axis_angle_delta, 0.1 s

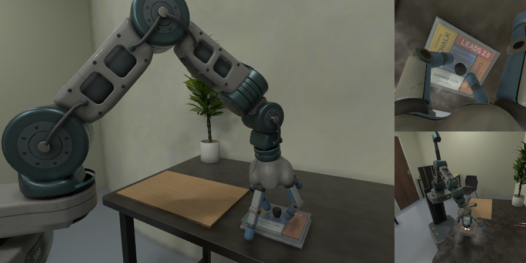R 700 0 47, 27 8 -96, 31 -95 0, 40, tips 0 -29 157, 113 0 147, 0 29 157, -114 0 147. Camera 313 -456 355, 35 92 -17, 93 -36 -2

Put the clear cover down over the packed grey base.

position: 0.0 0.0 0.0; gripper: 4.0; thumb: 0.0 0.0 0.0; index: 1.1 0.0 -0.8; middle: 0.0 0.1 0.0; ring: -0.9 0.0 -0.8
